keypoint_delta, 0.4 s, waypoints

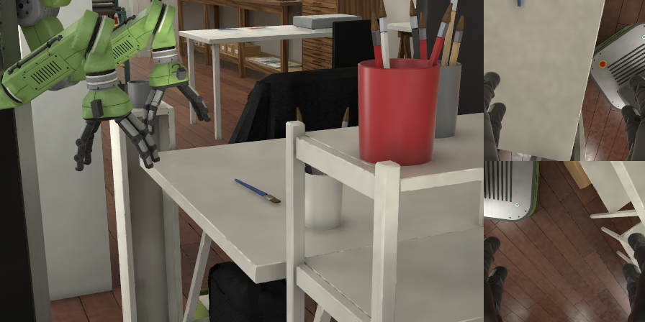R -256 373 1414, 10 99 6, 97 -8 -24, 126, tips 18 -74 147, 18 74 147, -18 74 147, -18 -74 147. L -167 373 1762, 13 99 -4, -88 9 -47, 126, tips 18 74 147, 18 -74 147, -18 -74 147, -18 74 147. Camera 508, -1 26 97, 100 2 0

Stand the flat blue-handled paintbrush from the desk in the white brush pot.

R500506500 L500506500
